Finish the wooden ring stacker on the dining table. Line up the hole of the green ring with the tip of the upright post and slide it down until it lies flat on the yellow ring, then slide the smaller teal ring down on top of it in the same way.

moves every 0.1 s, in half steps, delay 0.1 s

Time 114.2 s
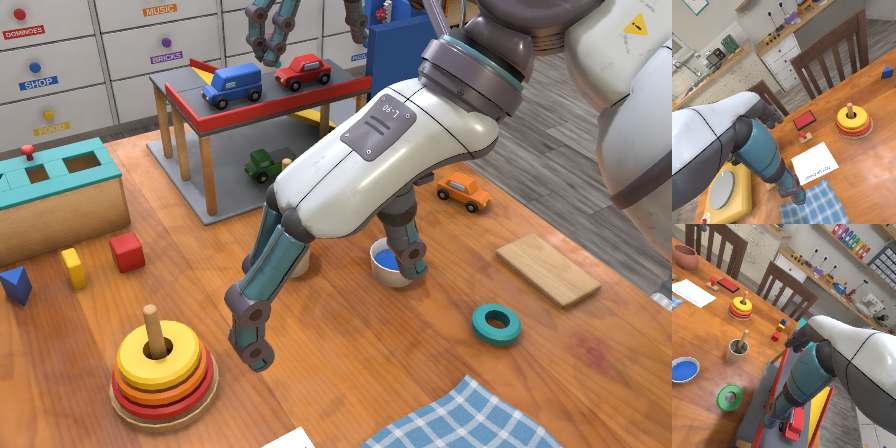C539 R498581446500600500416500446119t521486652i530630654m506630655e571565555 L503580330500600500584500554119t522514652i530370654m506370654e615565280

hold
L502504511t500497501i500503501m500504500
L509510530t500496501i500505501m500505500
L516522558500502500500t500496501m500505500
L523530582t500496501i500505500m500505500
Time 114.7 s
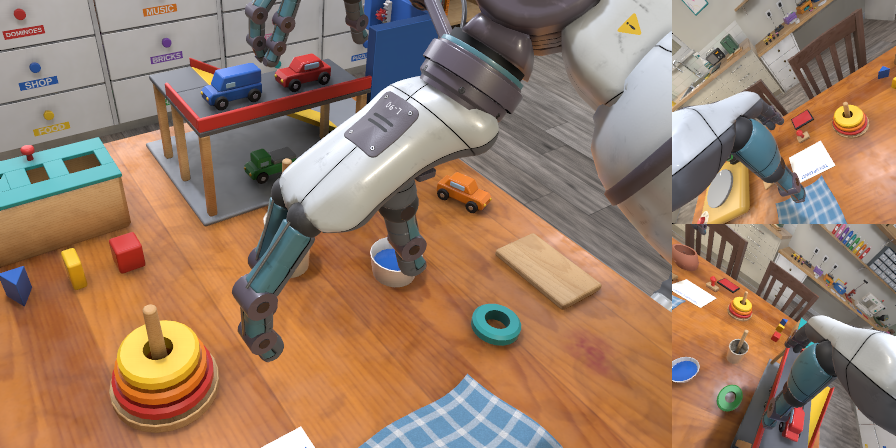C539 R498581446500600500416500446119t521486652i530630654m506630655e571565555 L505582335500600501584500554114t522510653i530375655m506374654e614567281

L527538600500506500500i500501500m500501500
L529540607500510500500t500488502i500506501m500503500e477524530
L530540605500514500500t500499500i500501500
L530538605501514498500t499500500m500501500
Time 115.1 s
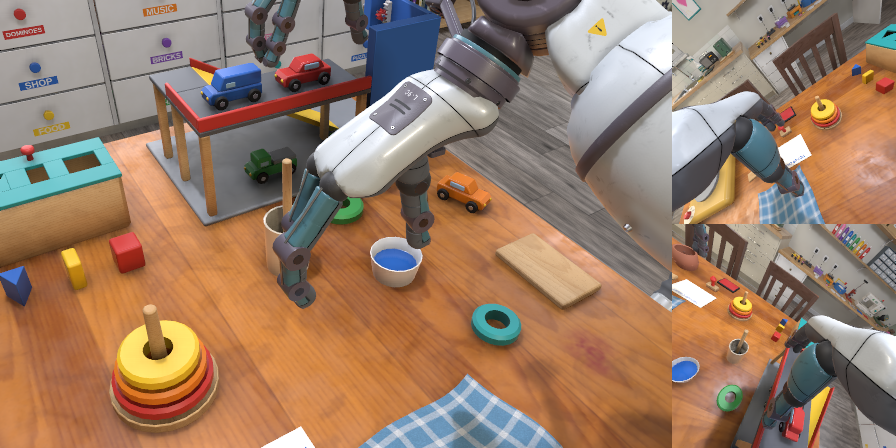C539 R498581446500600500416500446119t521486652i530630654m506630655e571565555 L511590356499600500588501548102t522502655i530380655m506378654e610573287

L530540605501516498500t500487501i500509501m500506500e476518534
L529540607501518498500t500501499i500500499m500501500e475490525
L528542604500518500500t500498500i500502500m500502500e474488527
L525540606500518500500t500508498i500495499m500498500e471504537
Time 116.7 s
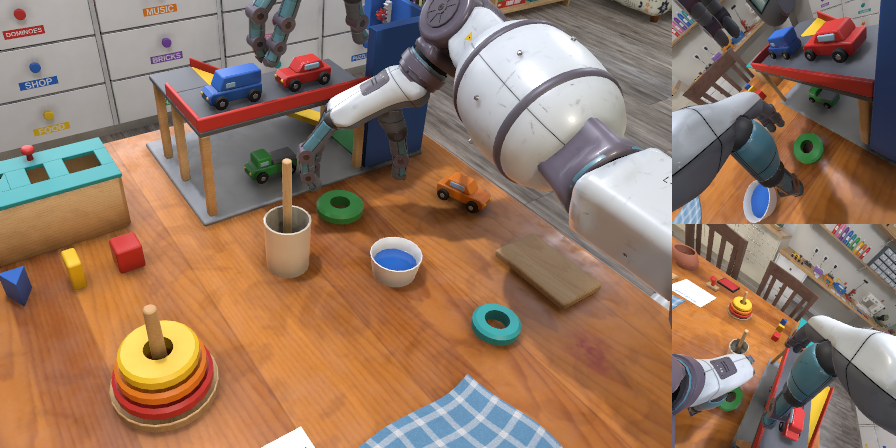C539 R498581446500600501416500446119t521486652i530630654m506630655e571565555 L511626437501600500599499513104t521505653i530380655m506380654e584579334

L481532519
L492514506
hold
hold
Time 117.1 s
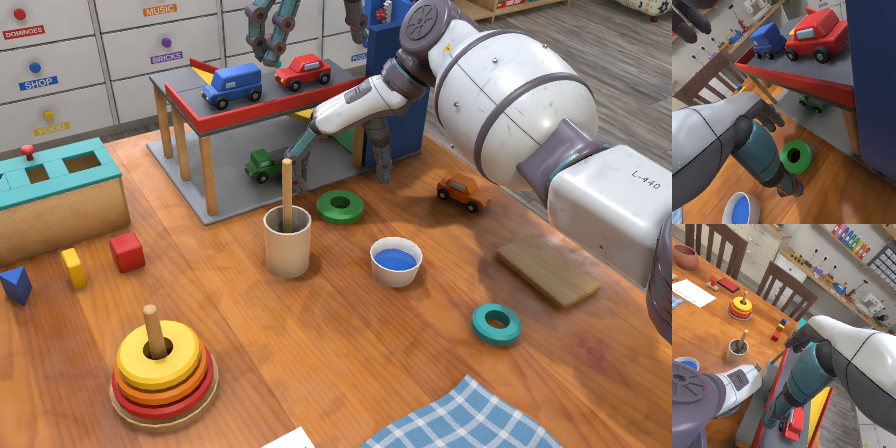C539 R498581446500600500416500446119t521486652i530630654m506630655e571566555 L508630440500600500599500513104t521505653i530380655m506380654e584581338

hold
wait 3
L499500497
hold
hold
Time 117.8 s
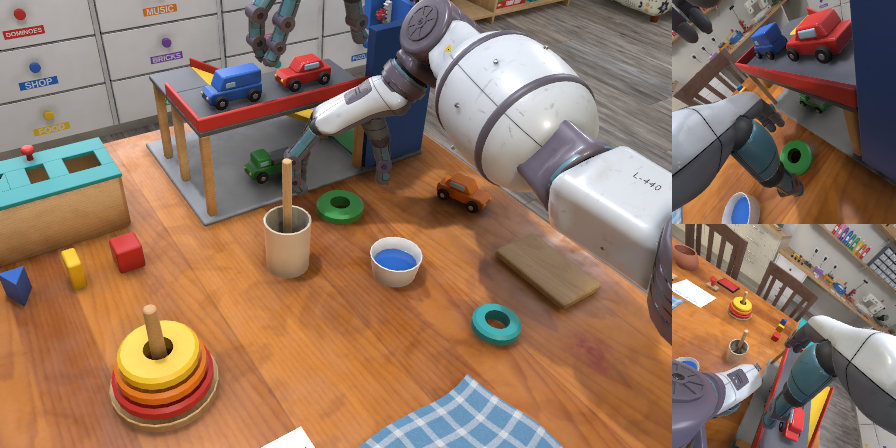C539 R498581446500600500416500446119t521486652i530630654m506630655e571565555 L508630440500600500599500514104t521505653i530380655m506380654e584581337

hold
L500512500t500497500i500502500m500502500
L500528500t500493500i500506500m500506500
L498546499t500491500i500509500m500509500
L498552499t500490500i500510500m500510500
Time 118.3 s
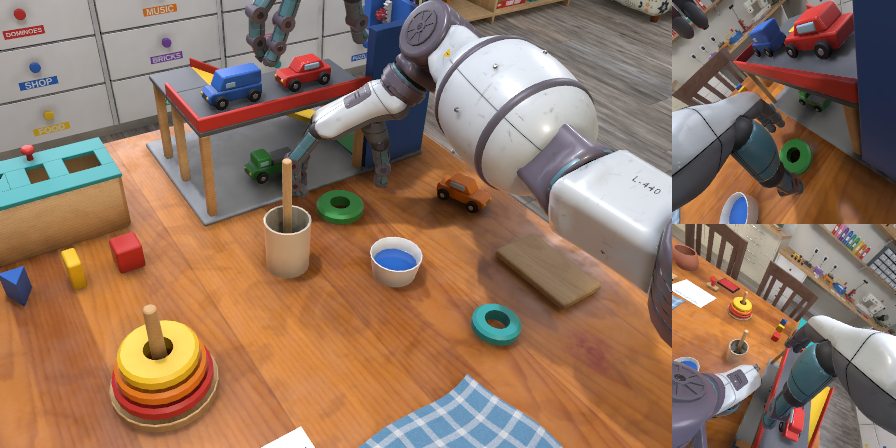C539 R498581446500600500416500446119t521486652i530630654m506630655e571565555 L508633440500600500599500513095t522500653i530384655m506384654e585584338

L500546500t500490500i500510500m500510500e505516504
L499532502t500489500i500510500m500511500
L498514499t500489500i500511500m500511500
L500506500t500499500i500502500m500501500
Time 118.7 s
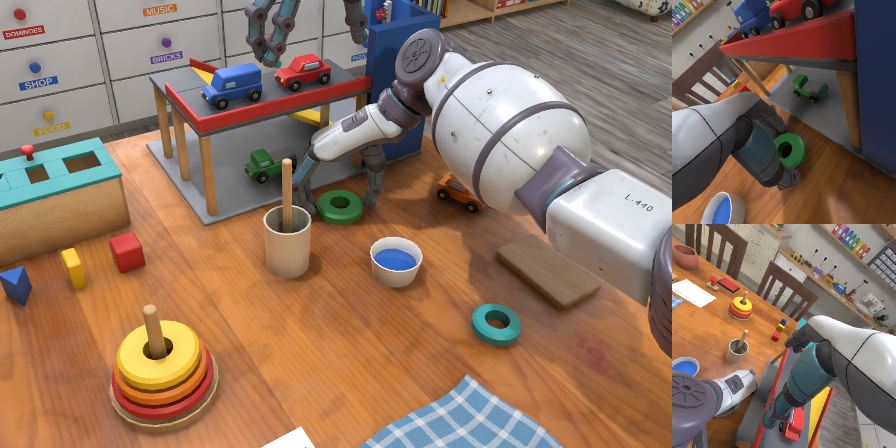C539 R498581446500600500416500446119t521486652i530630654m506630655e571565555 L508641440500600500599500514070t522487653i530397655m506397654e586587338

Lt500493500i500504500m500499500
Lt501486499i500508499m500501499
Lt501483499i500511499m500504499
Lt501482498i500514499m500507499
hold
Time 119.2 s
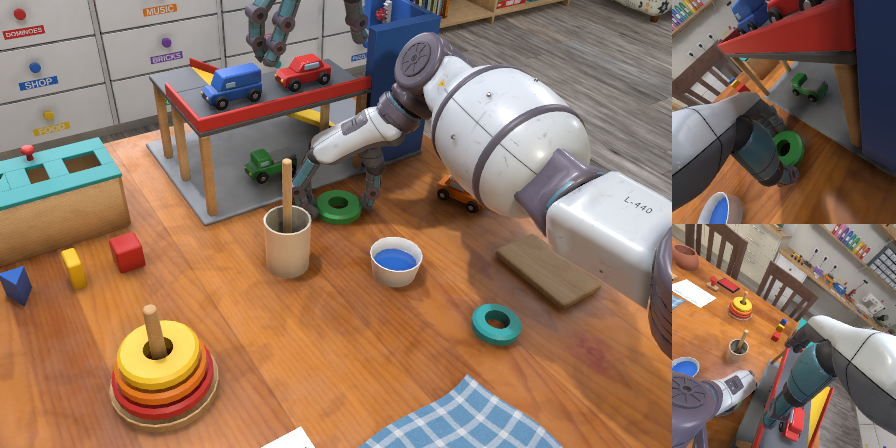C539 R498581446500600500416500446119t521486652i530630654m506630655e571566555 L508642440500600500599500513066t521485653i530399655m506399654e586587338

Lt501482498
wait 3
L506482496
L511460485
L526438460
L538432437e512468428
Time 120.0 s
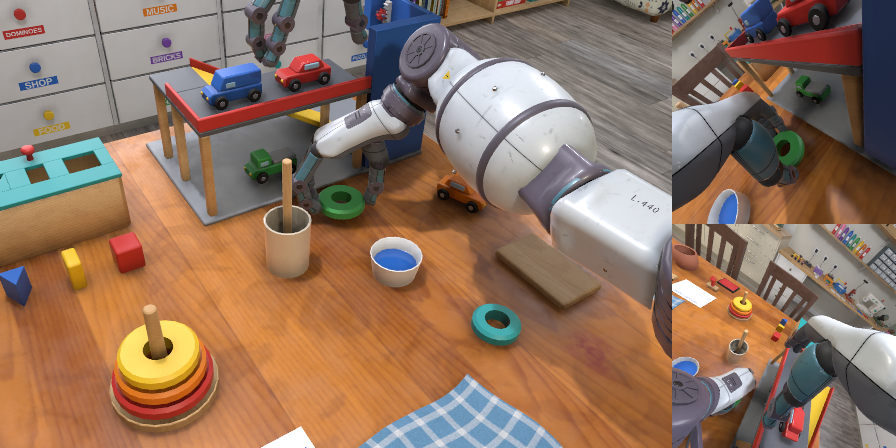C539 R498581446500600500416500446119t521486652i530630654m506630655e571566555 L510635437500600500599500513066t521485653i530399655m506399654e586585334

L545434416e522468410
L544438407e530472407
L534444400e536474407
L520448397e537470409
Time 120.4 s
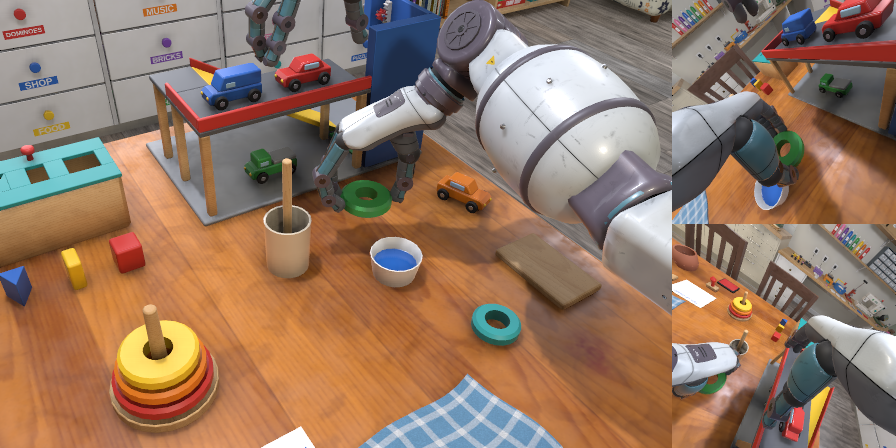C539 R498581446500600500416500446119t521486652i530630654m506630655e572566555 L518622419499600501599501513066t521485653i530399655m506399654e592579315

L500448394499500497500e537468415
L480452396e533466427
L456452400e526464443
L438458407e519466458
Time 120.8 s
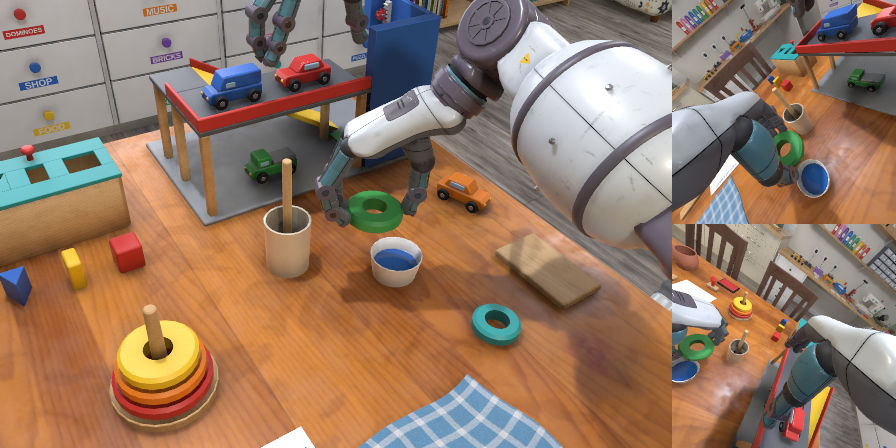C539 R498581446500600500416500446119t521486652i530630654m506630655e571566555 L515613398500600500599500513066t521485653i530399655m506399654e598572301

L425464416e512468472
L416468423e504470482
L411472427t502482499i499513499e495472496
L407476431e490476503
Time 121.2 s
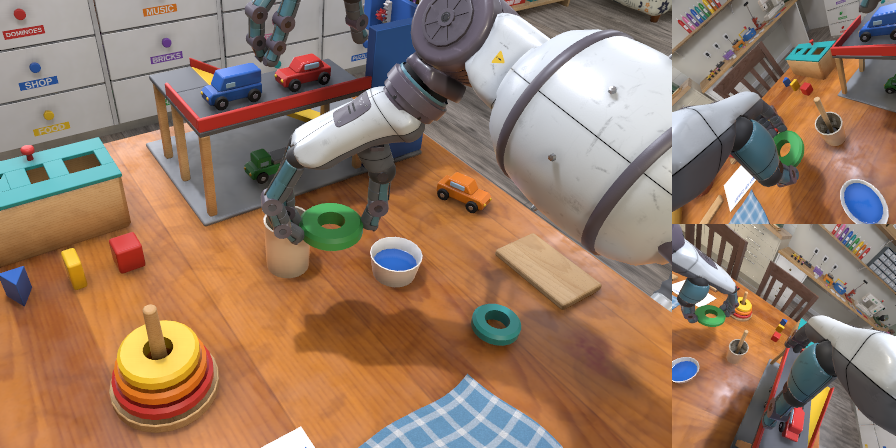C539 R498581446500600500416500446119t521486652i530630654m506630655e571566555 L499606382501600500599499513066t521485653i530399655m506399654e599566297

L404480434e489478509
L402488435e483482518
L399492436e479482525
L398496440e474484533
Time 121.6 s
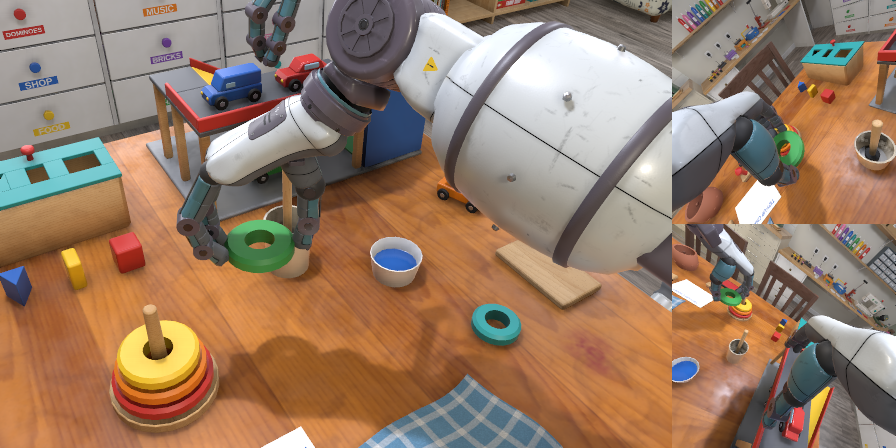C539 R498581446500600500416500446119t521486652i530630654m506630655e571565555 L479603369501600500599499513066t522485654i530399655m506399654e596562300

L397502442e469490542
L402506446e467492548
L422514455e474494540
L446518471
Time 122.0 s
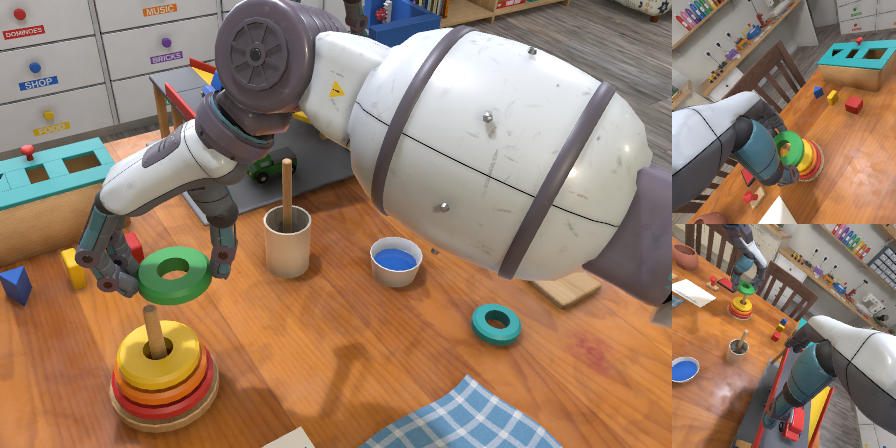C539 R498581446500600500416500446119t521486652i530630654m506630655e571565555 L461603358501600500599499513066t522485654i530399655m506399654e590559309

L473516487
hold
hold
hold
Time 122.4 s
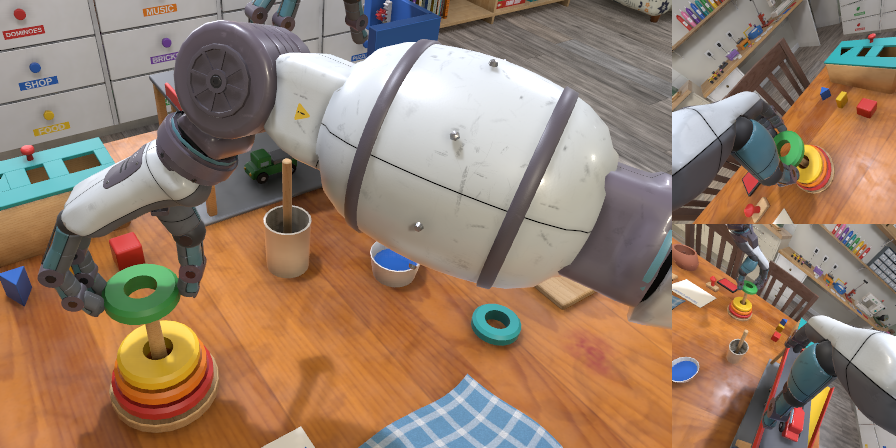C539 R498581446500600500416500446119t521486652i530630654m506630655e571566555 L457605356500600500599500513066t522485654i530399655m506399654e588560311

L500500500
L502508501
L504520499
L506536500
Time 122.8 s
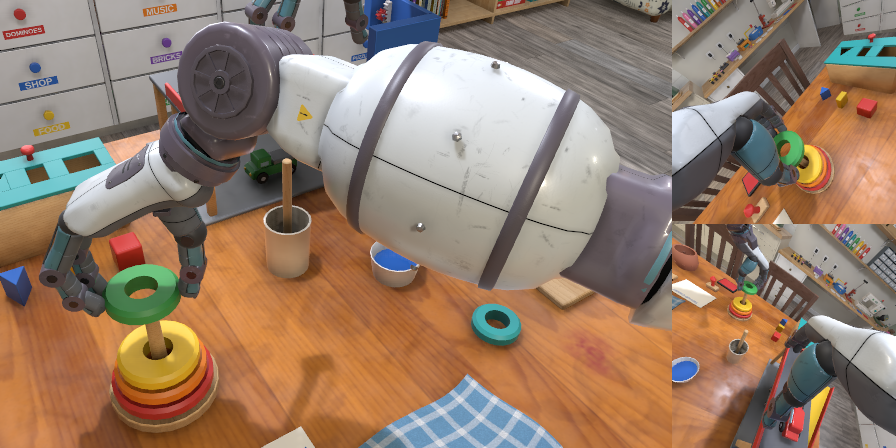C539 R498581446500600500416500446119t521486652i530630654m506630655e571566555 L458607356500600500599500513066t522485654i530399655m506399654e589561311

L504548499
L502560501
L500568500e504530506
L500560500e503522505
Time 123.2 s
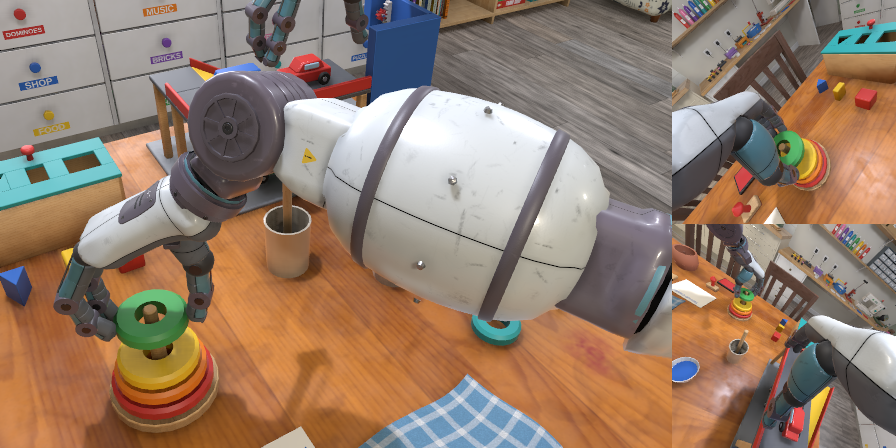C539 R498581446500600500416500446119t521486652i530630654m506630655e571566555 L458618356500600500599500513066t522485654i530399655m506399654e590567312

L500546500
L499526502
hold
L500502500
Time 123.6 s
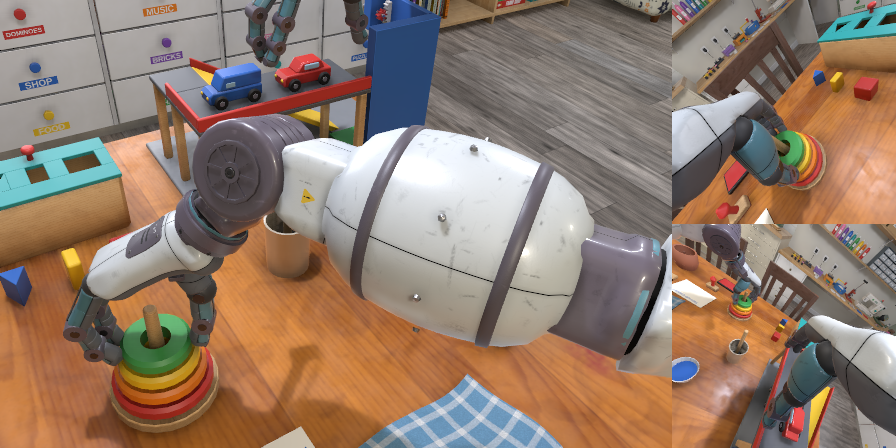C539 R498581446500600500416500446119t521486652i530630654m506630655e571565555 L458624356500600500599500513066t522485654i530399655m506399654e590569312

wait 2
L500504500t500491499i500507500m500502500
Lt499500500i500501500m500501500
Lt500501500i500499500m500499500
hold
Lt501500500i500499500m500498500
L500500500t500501500i500499500
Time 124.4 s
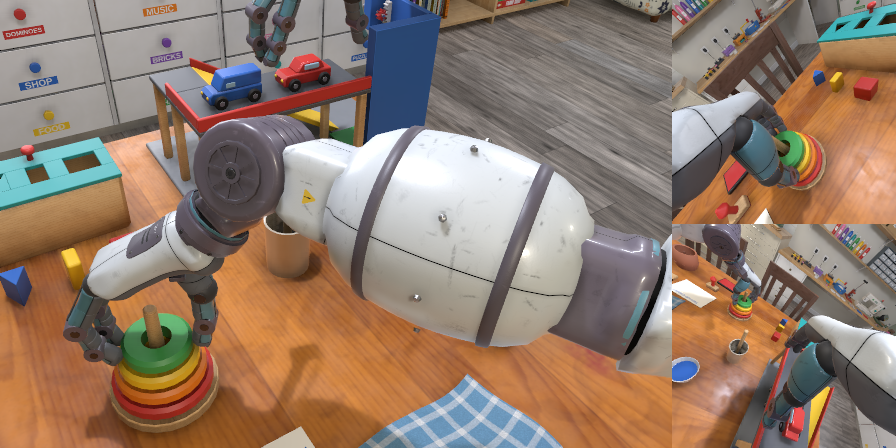C539 R498581446500600500416500446119t521486652i530630654m506630655e571565555 L458625356500600500599500513069t522488653i530397655m506399654e590570312

L500482500t500505500i500495500m500494500
L501458498t500509500i500492500m500489500
L507424498t500510500i500490500m500488500
L518404496t500506500m500493500
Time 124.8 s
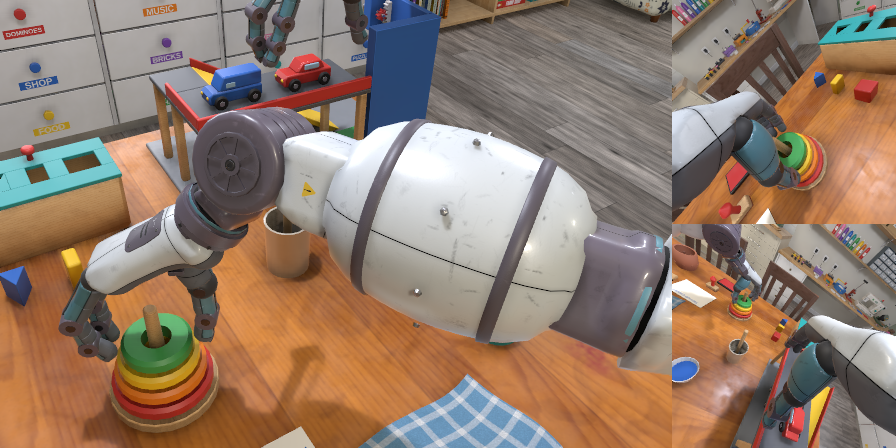C539 R498581446500600500416500446119t521486652i530630654m506630655e571565555 L458620356500600500599500514084t522494654i530390655m506390654e590567311

L547406491i500497500e522456446
L577428486
L601458488501496498500
L610484493501494498500
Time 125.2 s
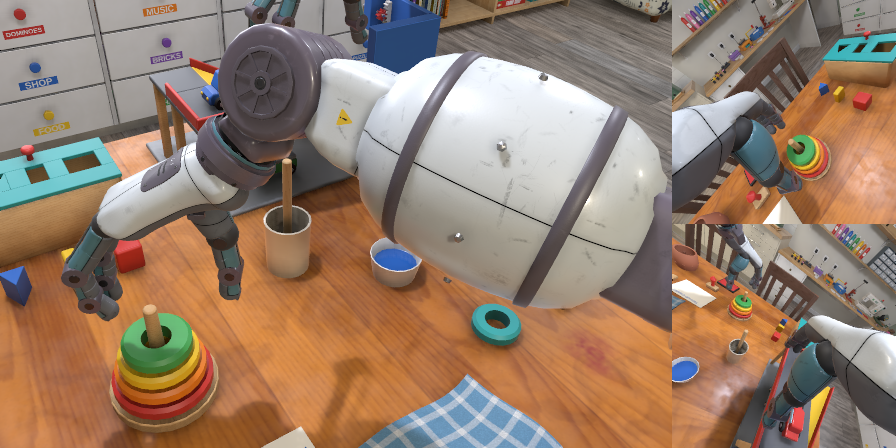C539 R498581446500600500416500446119t521486652i530630654m506630655e572566555 L469603354499600500599501514093t522499654i530386655m506385654e597561298

L614508505501492498500e559518433
L613526515501490498500e552522446
L609540526501490496500e546528458
L603548533501488496500e537534472
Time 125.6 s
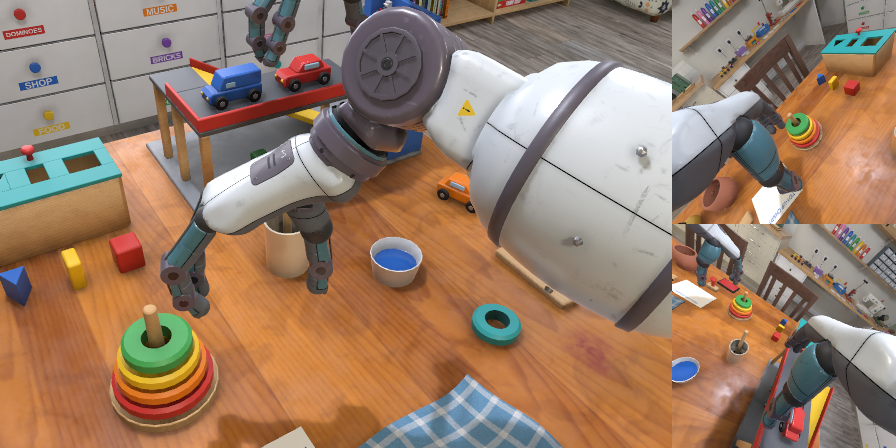C539 R498581446500600500416500446119t521486652i530630654m506630655e571566555 L491604356498600500598502520093t522499654i530386655m506385654e608566286

L598550540501488496500e532536481
L599552544499488497500e528538486
L601550545499488497500e524538491
L600546547501488498500e520538496
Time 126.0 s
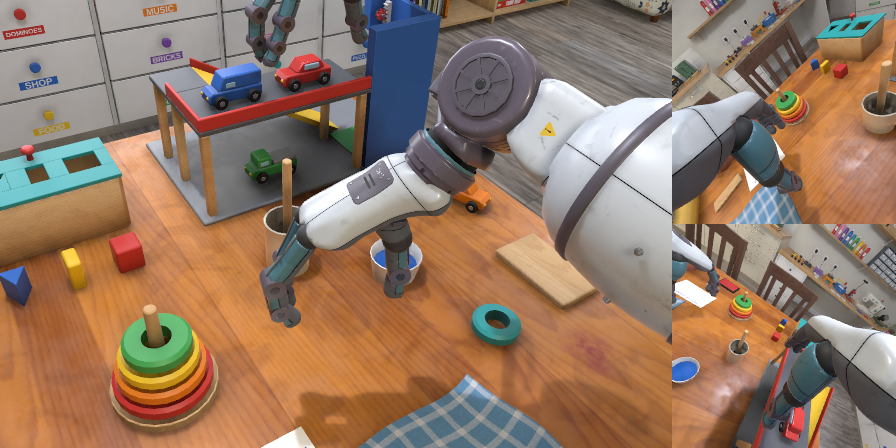C539 R498581446500600500416500446119t521486652i530630654m506630655e571565555 L511614363499600500596501528093t522499654i530386655m506385654e615573283

L601540545501488498500e518536498
L603536545499490497500e515536501
L607532545499492497500e514534503
L607528545501492498500e513532504
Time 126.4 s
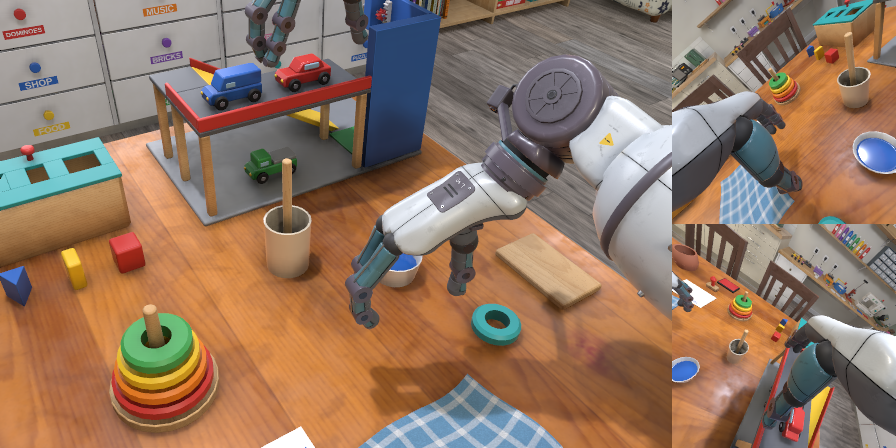C539 R498581446500600500416500446119t521486652i530630654m506630655e571566555 L532621372499600500594501535093t522499654i530386655m506385654e618580282

L606528542501494498500e513534506
L600528540e512534508
L578530531e512532508
L552530520e508524507
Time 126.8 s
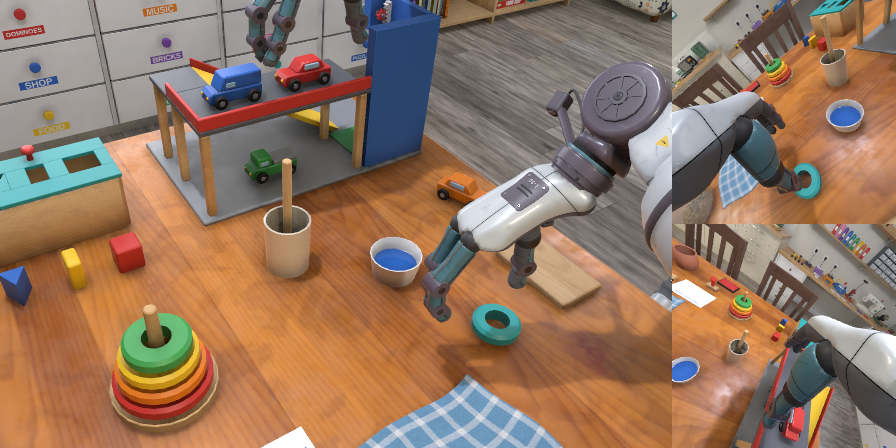C539 R498581446500600500416500446119t521486652i530630654m506630655e571565555 L552626380498600500592501538093t522499654i530386655m506385654e622587283

L526522511
hold
hold
hold
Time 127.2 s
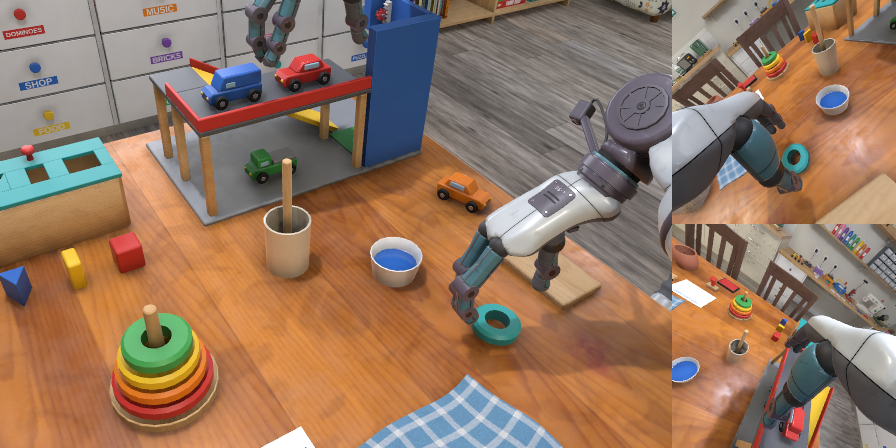C539 R498581446500600500416500446119t521486652i530630654m506630655e571566555 L557630382499600500592501538093t522499654i530386655m506385654e622588283

L500514500t500498500i500503500m500504500
L501528498t500494500i500506500m500507500
L501546496t500491500i500509500m500510500
L499552496t500489500i500510500m500511500e517520499
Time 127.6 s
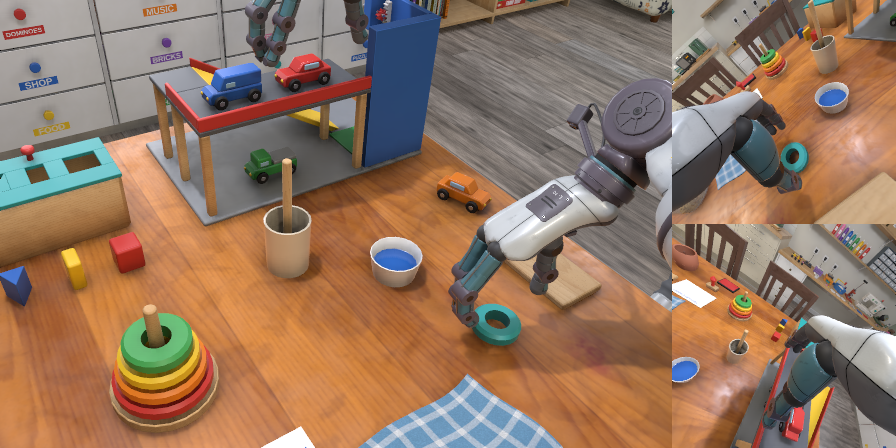C539 R498581446500600500416500446119t521486652i530630654m506630655e571566555 L557633381500600500593500538084t522495654i530390655m506391654e624591283

L501548498t500490500i500511500m500511500e512516502
L500534500t500490500i500511500m500511500
L499516502t500491500i500511500m500510500
L500506500t500491500i500505500m500505500
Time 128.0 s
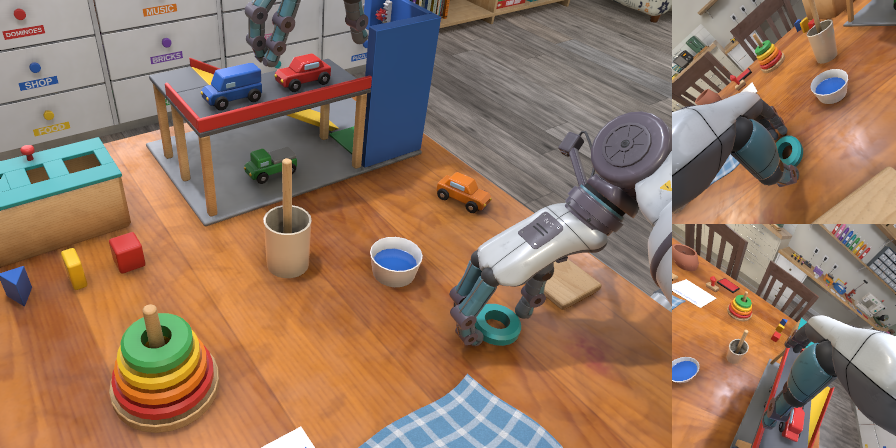C539 R498581446500600500416500446119t521486652i530630654m506630655e571565555 L557642381500600500593500538058t522482654i530404655m506405654e626594284

Lt500499500i500501500m500499500
Lt500492499i500505499m500501499
Lt501486498i500510498m500504499
Lt501484498i500511498m500506499
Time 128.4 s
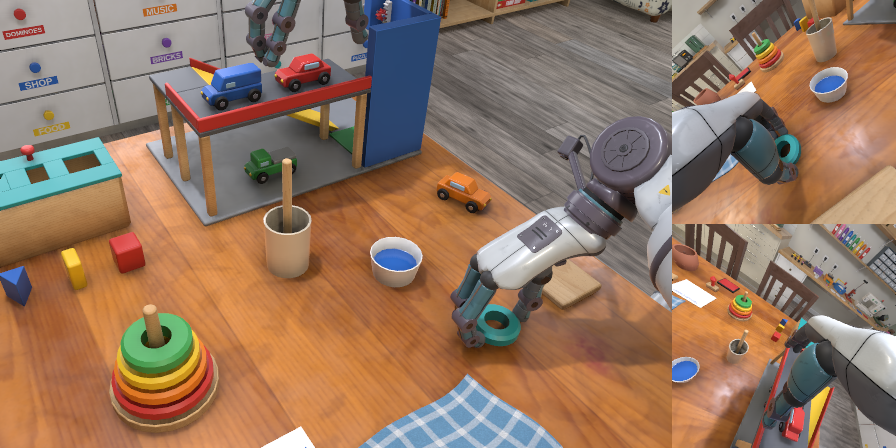C539 R498581446500600500416500446119t521486652i530630654m506630655e571565555 L557642381500600500593500538054t522481653i530406655m505406654e626594283

Lt501482497i500514498m500508499
L496490499
L490472499t501482497
L472450495e478472501
L444436490e468458502
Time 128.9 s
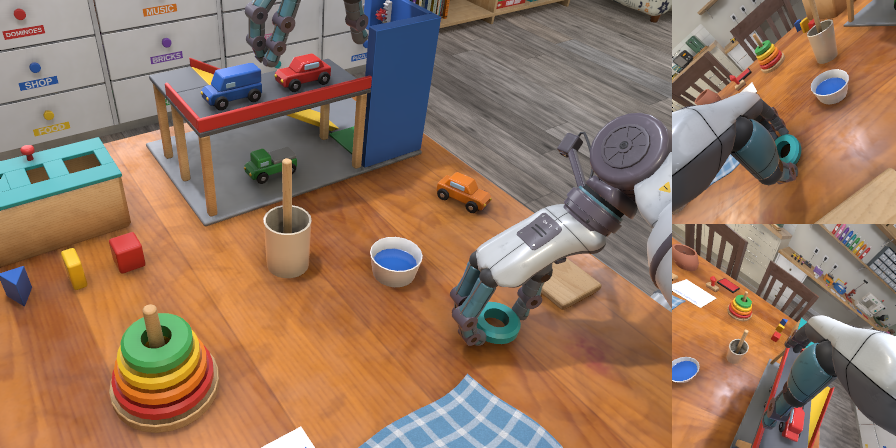C539 R498581446500600500416500446119t521486652i530630654m506630655e571566555 L556639381500600500593500538053t522481653i531407655m505408655e624592283

L419434483e463452504
L405442481i499509498m501508498e463454509
L400450479e464460513
L396452477e463460515
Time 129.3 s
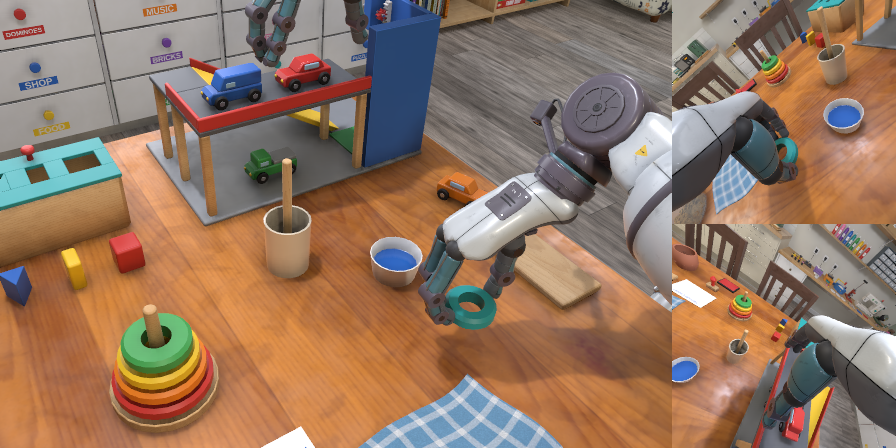C539 R498581446500600500416500446119t521486652i530630654m506630655e571565555 L539626378500600500593500538051t522480653i531411654m505406655e617582285

L396456477500500500500e462464519
L393456479m501509498e461464521
L394456477e463464523
L394458477e464466526
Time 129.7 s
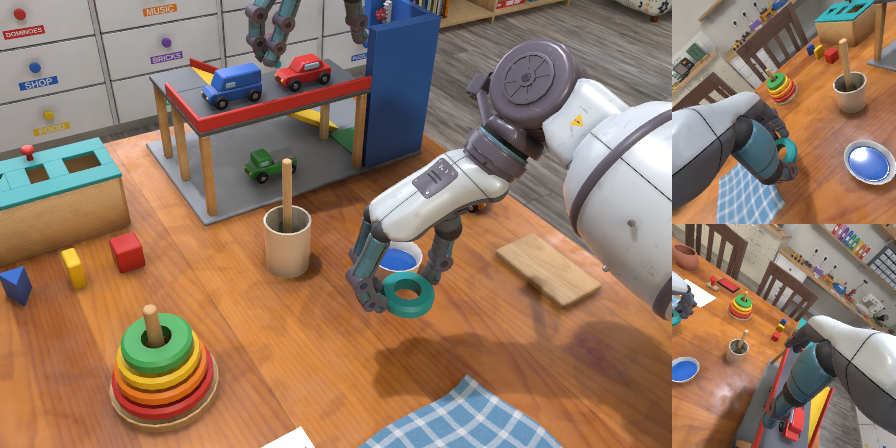C539 R498581446500600501416500446119t521486652i530630654m506630655e571565555 L518617373501600500593499538051t522480653i530411654m505406655e609575289

L393458474e463466528
L394464475e462468531
L393464474e461468533
L391468472e462470538
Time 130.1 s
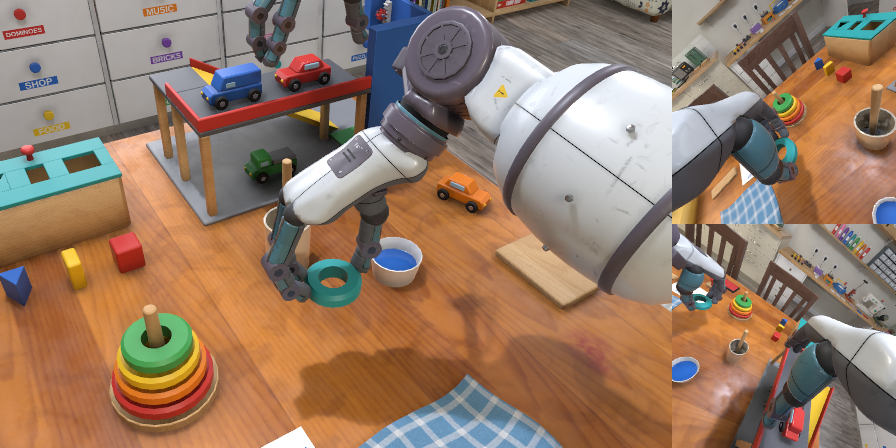C539 R498581446500600501416500446119t521486652i530630654m506630655e571565555 L497609368501600500592499538051t522480653i530411654m505406655e601568296

L390474469e462474542
L391480467e461474548
L391486465e462476550
L390494463e459478558
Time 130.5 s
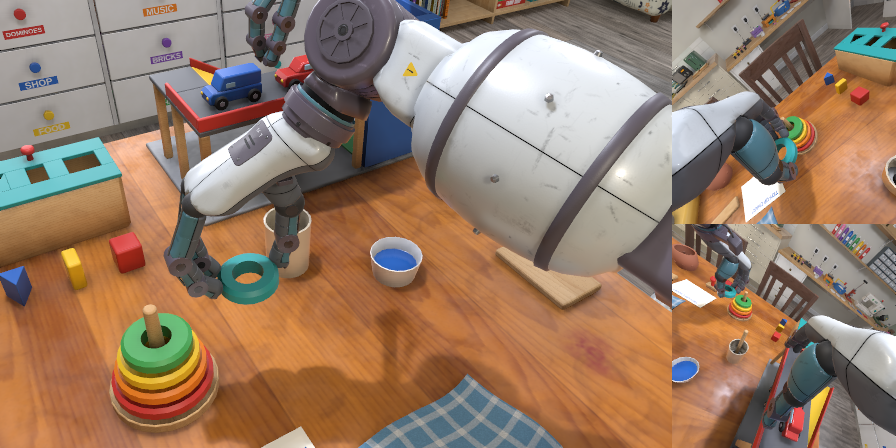C539 R498581446500600501416500446119t521486652i530630654m506630655e571565555 L475604362501600500593499538051t522480653i530411654m505406655e592562306

L405506468m502510497e464486555
L431516474e476486540
L461516485e487488521
L484508490e496492505
